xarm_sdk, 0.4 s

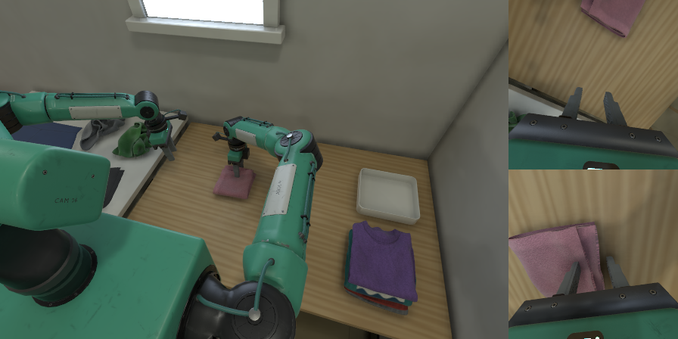R 662 13 21, -14 0 -99, 99 4 -14, 46. L 564 224 173, -1 -10 -99, -94 -33 5, 38. Base. Camera 16 -287 871, 60 22 -77, 28 -96 -5
right.set_servo_cartesian([662.3, 13.3, 20.7, -171.8, -0.2, 92.0])
right.set_gripper_position(356)
left.set_servo_cartesian([564.3, 224.4, 173.3, 177.4, -5.3, -70.3])
left.set_gripper_position(296)
base.move(0.0, 0.0, 0.0)

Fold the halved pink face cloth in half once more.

right.set_servo_cartesian([658.0, 13.1, 17.6, -168.7, -0.2, 91.9])
right.set_gripper_position(266)
left.set_servo_cartesian([564.2, 224.3, 173.3, 177.3, -5.3, -70.3])
base.move(0.0, -0.1, 0.0)
